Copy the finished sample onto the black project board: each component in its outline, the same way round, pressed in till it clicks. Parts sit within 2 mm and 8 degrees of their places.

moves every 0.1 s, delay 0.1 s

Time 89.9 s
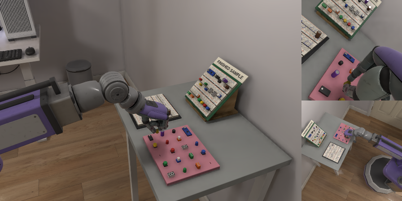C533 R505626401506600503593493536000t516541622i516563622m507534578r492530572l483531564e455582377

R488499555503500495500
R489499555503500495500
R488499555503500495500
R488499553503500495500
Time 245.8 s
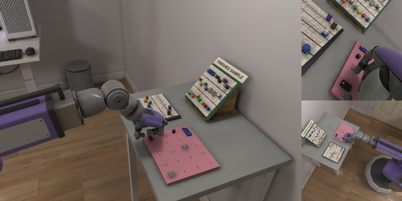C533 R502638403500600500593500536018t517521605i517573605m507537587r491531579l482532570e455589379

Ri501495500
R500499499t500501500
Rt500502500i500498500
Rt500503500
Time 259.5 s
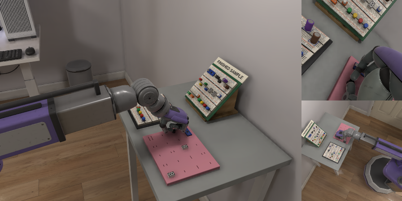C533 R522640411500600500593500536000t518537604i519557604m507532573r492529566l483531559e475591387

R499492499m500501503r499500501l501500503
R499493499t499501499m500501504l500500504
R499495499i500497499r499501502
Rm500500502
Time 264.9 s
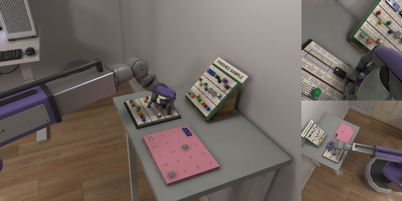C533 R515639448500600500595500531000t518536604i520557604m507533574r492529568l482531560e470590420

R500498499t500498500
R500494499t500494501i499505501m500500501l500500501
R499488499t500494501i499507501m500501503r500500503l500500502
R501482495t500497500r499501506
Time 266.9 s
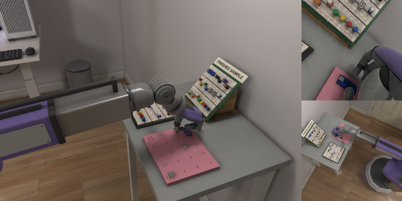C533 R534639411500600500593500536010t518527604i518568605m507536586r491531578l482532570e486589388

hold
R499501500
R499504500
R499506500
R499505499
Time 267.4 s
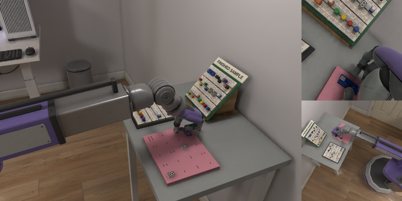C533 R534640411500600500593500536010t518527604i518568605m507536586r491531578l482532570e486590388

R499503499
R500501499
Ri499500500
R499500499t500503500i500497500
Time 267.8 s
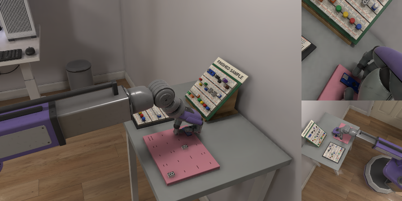C533 R534641412500600500593500536010t518527604i518568605m507536586r491531578l482532570e486592388

Rt499505500i500496500
Ri501496500
Rt500503500i501496499
Rt500502500i500496499
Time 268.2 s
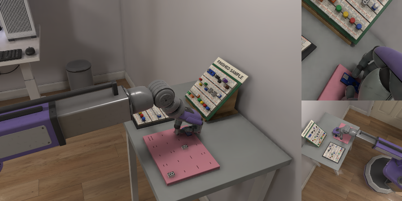C533 R534641411500600500593500536004t517531604i518564604m507536586r491531578l482532570e486592388

Rt500502500i500496499
Ri500496500
Rt500500499i500499500r500500499
Rt501502498i501498498m500499497r500499497l501499498
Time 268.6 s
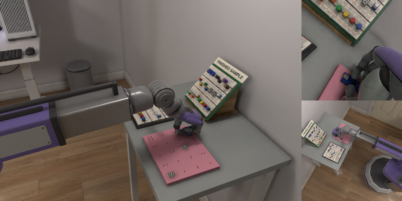C533 R534641412500600500593500536001t517532604i519560604m507536586r491531578l482532570e486592388

Rm500498496r500499496l501499496
Rt501504499i501496499m500498496r500499496
Rt500504499i500496499m500498496r500499496l501499496
Rt500504498i500495499m500498496r500499496l501500496
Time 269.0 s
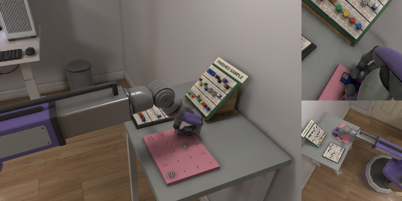C533 R534641411500600500593500536000t518533604i519560603m507534582r491530575l482531566e486592388

Rt500505497i501495498m500499496r500499496l501500496
Rt500506496i501494497m500499496r500499496l501500497
Rm500499496r500499496l501500496
Rt500504497i501495498m500499496r500499496
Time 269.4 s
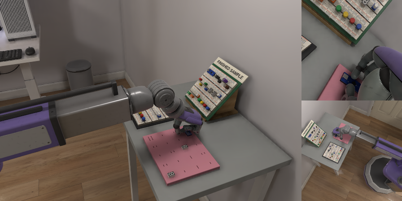C533 R534641411500600500593500536000t518534604i519560604m507533577r492529570l483531561e486592388

R500499499m500499496r500499496l500500497
R500497499t500503497i501496498m500500497r500500497l500500499
R500495499t500502498m500501499r500501498l500500501
R500493499m500501501l501500502
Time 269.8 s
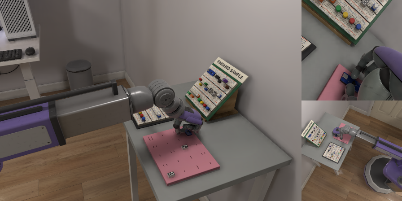C533 R534641411500600500593500536000t518534604i519560604m507532573r492528567l483531558e486592388

R500492499m500501502r500501500l501500503
R500494499i500497498m500500502l500500503
Ri500497499m500500502r500501501l500500503
Rm500500502l500500503
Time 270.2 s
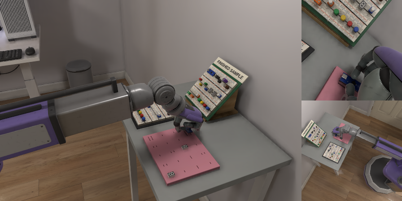C533 R534639411500600500593500536000t518534604i519560604m507533575r492529568l483531560e486590388

Rt499501499m500501502
hold
R499497499r499500500l501500502
R499495499m500500501
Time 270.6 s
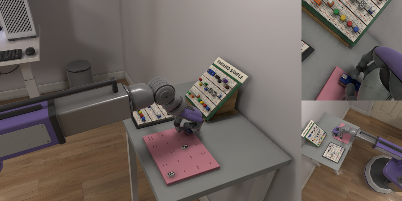C533 R534639411500600500593500536000t518534604i519561605m507534577r492530569l483531562e486590388

R499490499
R499485499
R498483501
R497485504
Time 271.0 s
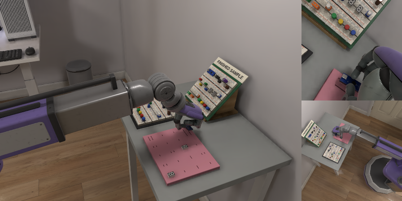C533 R534635411500600500593500536000t518534604i519560605m507533578r492530570l483531562e486587388

R496489508501499500500
R494492513502499500500
R491494519
R487496525503500499500
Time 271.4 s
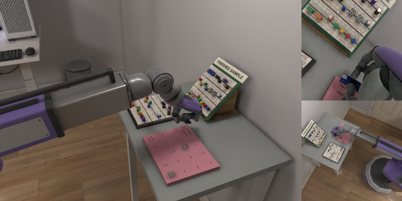C533 R532631416500600502593500537000t518534604i519560605m507533578r492530570l483531562e485584390

R485497532503500499500
R483498537504499500500
R481499543504499500500
R478499547505499500500
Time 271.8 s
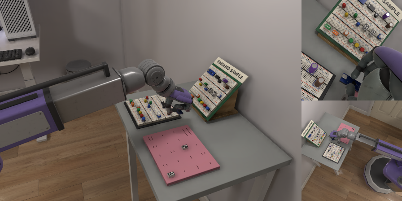C533 R526630430500600506593498537000t518534604i519560605m507533578r492530570l483531562e480583399

R477499549505499500500
R478499547505499500500
R481499542504499499500
R483500537504499499500
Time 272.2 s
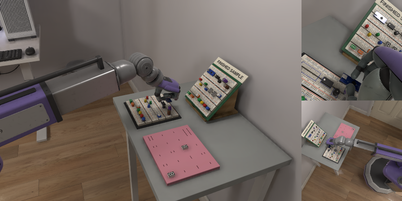C533 R517630449500599512592495538000t518534604i519560605m507533578r492530570l483531562e473584413

R485501531503500500500
R488502525503500500500
R491504519
R493506513502499500500
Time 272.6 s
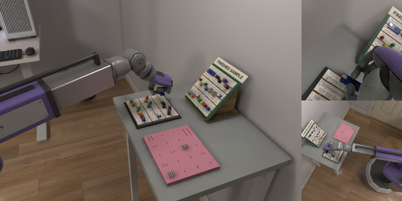C533 R511631462501599515592493538000t518534604i519560605m507533578r492530570l483531562e468586423

R496509508
R498512503
R499512500501500500500
R499510499
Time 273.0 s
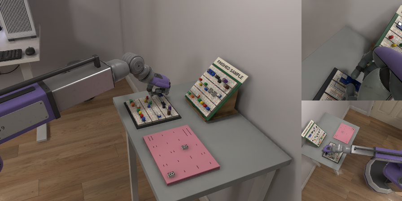C533 R510636465501599516592493539000t518534604i519560605m507533578r492530570l483531562e466589426

R499506499
hold
hold
R500498499
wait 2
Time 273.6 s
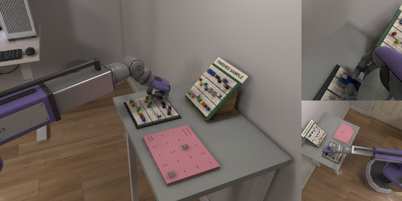C533 R510638465500599517592493539000t518534604i519560605m507533578r492530570l483531562e466592426

hold
R500500499500502500500
R500502499500504500500
R499503499
R499503499
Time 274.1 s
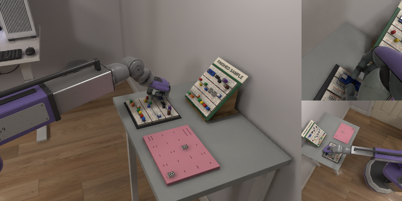C533 R510639465501599517593493536000t518534604i519560605m507533578r492530570l483531562e466593426

hold
hold
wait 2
R500500499i501495497m500500501
R500502499t499504497i501492495m500500499r500500497l501500500
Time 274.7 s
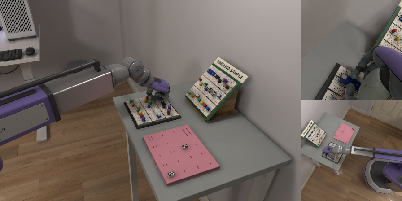C533 R510640465501599517593493535000t518534604i519560605m507533578r492530570l483531562e466593426

R500503499t500505497m500499496r500499496l501500498
R499502499500501500500l501500497
R499502499m500499496r500500496l501500497
Rm500500496r500500496l501500498
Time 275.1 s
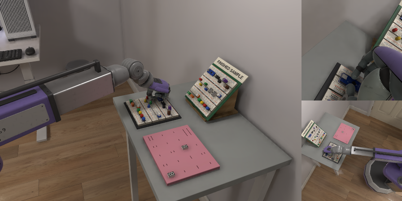C533 R510641465501599517593493535000t518534604i519560604m507533575r492529568l483530560e466594427

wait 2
R500500499t500502499i501496498r500500499
R500498499t500500501i500499500m500500501r500500501l500500501
Rt500499500i500501500
hold
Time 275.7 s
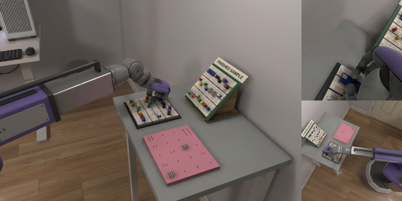C533 R510641465501599517594493535000t518534604i519561604m507533571r492529565l483530558e466594427

Rt500498499i500502500m500500501
R499497499t500496500i499504501m500501503r500500503l500500503
R499491499t500494502i499507501m500500507r499501505l500501506
R499484498t500495501m500500508r499501506l500500504
R500477493t500497499m500501504r499502505l500501508
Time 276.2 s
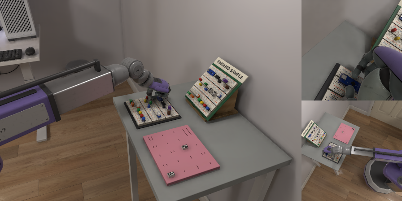C533 R510639465501599517594493535005t518530604i518565605m507533575r492529569l482530561e466593427

R501474485499500500500m499503508r500502504l500501506
R501480470498500500500r500501503l500502505
R502488456497500500500m500501503r500500502l500501502
R502495446m500501502r500500502l500501502
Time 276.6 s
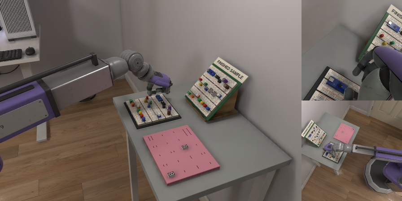C533 R511631459501599515594493535010t518527604i518569605m506535584r492531576l482531568e466586422

R502498444497499500500
R502499443l501501502
R503499443497500501500
R503498443497500501500
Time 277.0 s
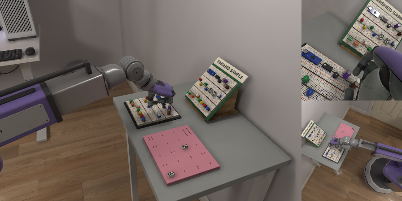C533 R512630437501599512593494536011t518527603i518569605m506536586r492531578l482532570e466585404

R502498444497500500500
R502499444497500500500
R502500443497500500500
R503499443497500501500
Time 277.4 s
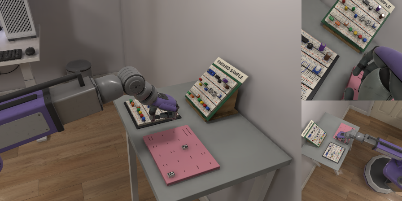C533 R513630414501600509593496536011t518527603i518569605m506536586r492532578l482532570e466584385

R503499443496500500500
R503499443
R502499444497500500500
R502499444497500501500
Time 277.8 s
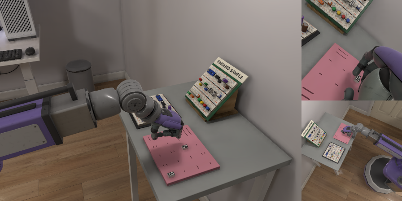C533 R515630391501600505593497536011t518527603i518569605m506536586r492532578l482533570e466584368

R502500447497500501500
R502504454497500500500
R502509462497500500500
R501515476
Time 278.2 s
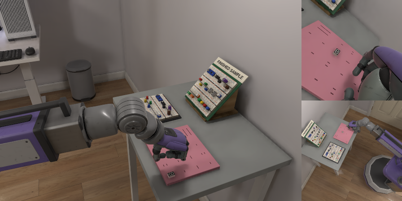C533 R516630370500600502593499537011t518527603i518569605m506536586r492532578l482532570e467584352

R500518488
R500515497
R500510499
hold
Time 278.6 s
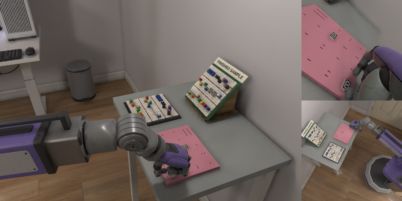C533 R517637364500600500593500537011t518527603i518569605m506536586r492532578l482533570e467589347

R499501500
hold
hold
hold
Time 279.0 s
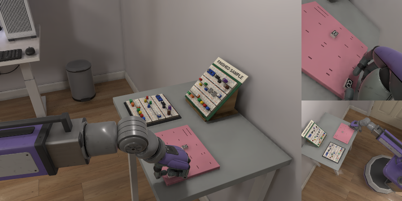C533 R517638364500600500593500537011t518527603i518569605m506536586r492532578l482533570e467590348

R499501499
R499503499
R500504499
R500503500
R499502500
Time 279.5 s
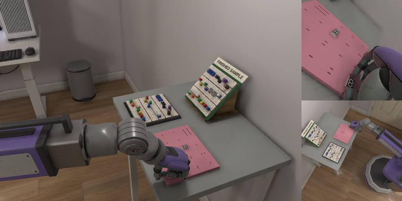C533 R517640364500600500593500537011t518527603i518569605m506536586r492532578l482533570e467591348

R499501500
hold
R500500499t500501501i500498500
Rt500505500i501495499
Rt500505500
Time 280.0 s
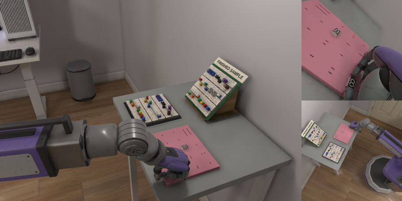C533 R517640364500600500593500537010t518527604i518568605m506536586r492532578l482533570e467592348

Ri501495499
Ri500495499
Rt500501500
Ri501496499
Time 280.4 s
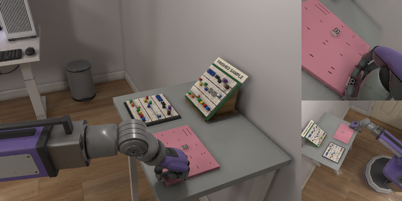C533 R517640364500600500593500537002t518532604i519562604m506536586r492532578l482533570e467592348

Rt500500499i500499499
Rt500502499i500498499m500499497r500499496l501499498
Rt500502498m500498496l501499496
Rt500504499i501496499m500498496r500499496
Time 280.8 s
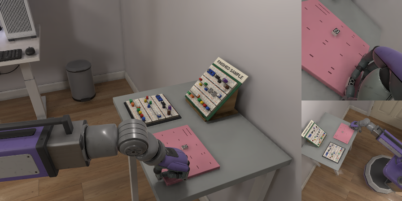C533 R517640364500600500593500537001t518532603i519560603m506536586r492531578l482532570e467592348

Rt500504498i501495498m500498496r500499496l501499496
Rt500505498i501494497m500498496r500499496l501499496
Rt500505497i501493496m500499496r500499496l501500496
Rt500505497i501492496m500499496r500499496l501500496
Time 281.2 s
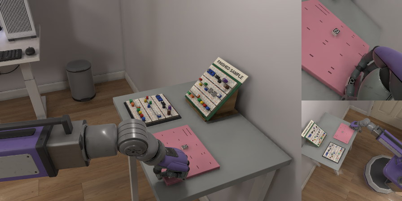C533 R517640364500600500593500537000t518533604i519560604m507533580r492530573l483531564e467591348

Rm500499496r500499496l501500496
Rt500504498i501494497m500499496r500499496l501500497
R500499500t500503498m500499496r500499496l501500497
R500498500i501495497m500500497r500500496l500500499
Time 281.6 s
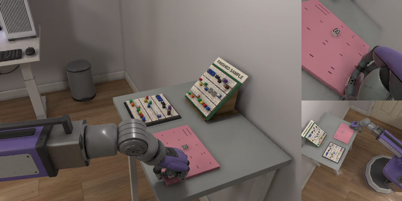C533 R517640364500600500593500537000t518533604i519561604m507532575r492529568l483531559e467591348

R500497500t500502498i501495498m500501498r500501498l500500501
R500494499t499502498i501496498m500501500
R500492499m500501502r499501500l501500503
R500493499t499501498m500501503r499500501
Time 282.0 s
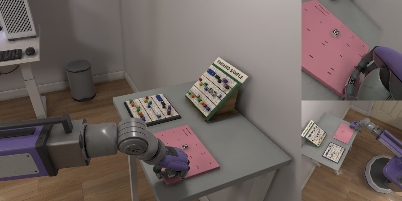C533 R517639364500600500593500537000t519533605i519560605m507532572r492529566l483531558e467591348

R499496500m500501503l501501503
Rr500500501
Rm500500502l501501503
hold
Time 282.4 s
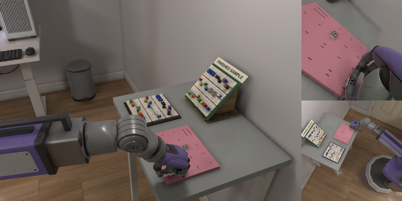C533 R517638364500600500593500537000t518533604i519560605m507533576r492529569l483531561e467589348

R500499499t499501499r499500500
R500496499m500500501l500500502
R499493499
R499488499
R499485500
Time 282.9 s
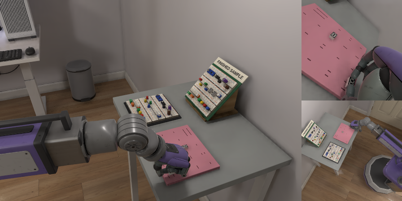C533 R517636364500600500593500537000t518533604i519560604m507533577r491530570l482531562e467588348

R499485503
R498487506500501500500
R498491512
R497493518
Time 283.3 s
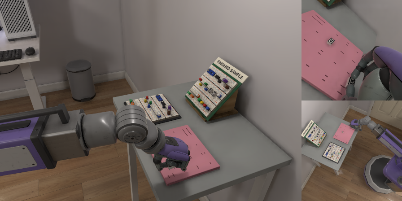C533 R517631365500600500593500536000t518533604i519560604m507533577r491530570l482531562e467584349

R496495525
R494497531501500499500
R493498537
R493499543502501499500
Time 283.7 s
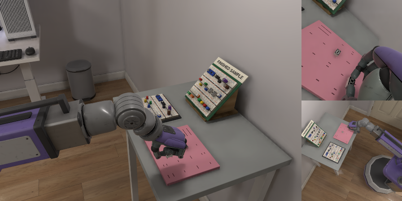C533 R515629375500600500593500536000t518533604i519560604m507533577r491530570l482531562e466583357

R492499549
R491500553
R491499555502500499500
R491499556
